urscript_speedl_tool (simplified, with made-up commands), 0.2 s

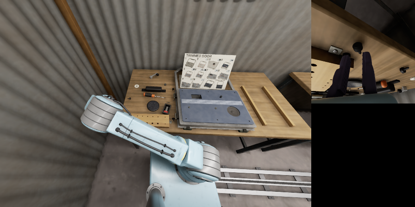R -266 699 392, 18 97 16, -69 1 72, 22. Base. Head 0 55. Camera 741, 0 82 57, 100 0 0

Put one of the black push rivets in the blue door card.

speedl(in_tool([0.044, 0.003, 0.067, -0.02, -0.62, 0.01]), a=5)
rq_move(178)
set_base([0.000, 0.000, 0.00])
set_head([0.00, 0.00])
